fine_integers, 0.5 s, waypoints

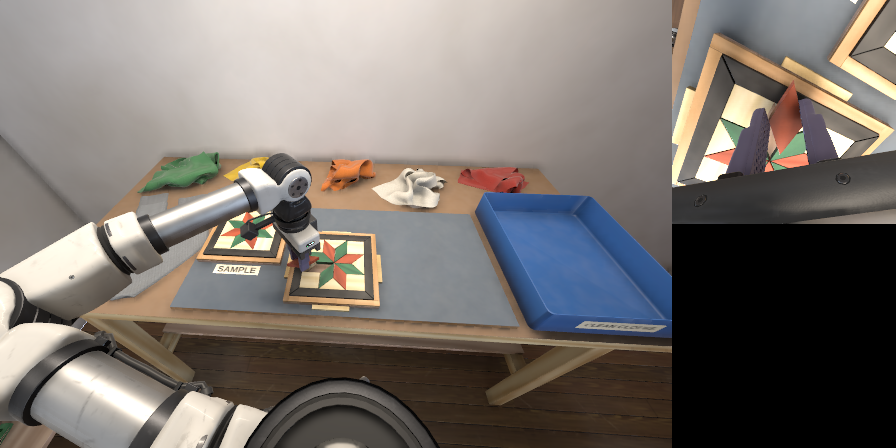R 608 104 64, 0 0 -100, 76 66 0, 29. Base. Camera 251 4 539, 71 4 -71, 5 -100 0
60837,10419,6352,-13041,-28576,-44,2852,0,0,0

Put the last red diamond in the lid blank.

60892,6995,5280,-12113,-29066,-78,2602,2,-18,1
